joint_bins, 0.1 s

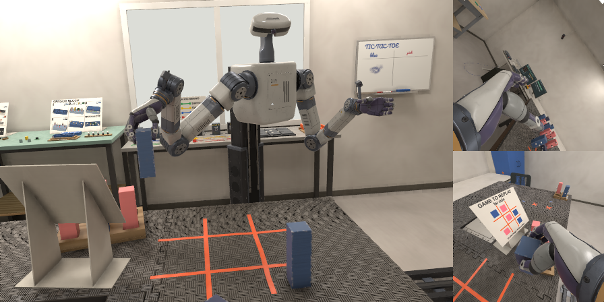R joints -29 41 82 124 24 -105 81, 194 -713 322, 50 -27 -82, -46 -89 1, 42, tips 15 16 124, 21 74 126, 4 74 126, -13 74 121, -28 69 109. L joints 1 16 1 133 -130 38 -105, 507 131 361, 37 -92 16, -93 -38 -1, 96, tips 15 12 123, 21 -106 124, 4 -106 125, -13 -107 122, -28 -104 102. Torso joints 738. Base. Camera 1175 -1172 534, -75 61 -25, 64 77 -5

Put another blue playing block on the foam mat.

133 134 109 124 121 128 142 72 128 128 128 128 128 128 128 128 128 128 128 128 128 128 128 128 128 128 128 128 127 127 255 128 128 128 128 128 128 128 128 128 128 128 128 128 128 128 129 128 128 128
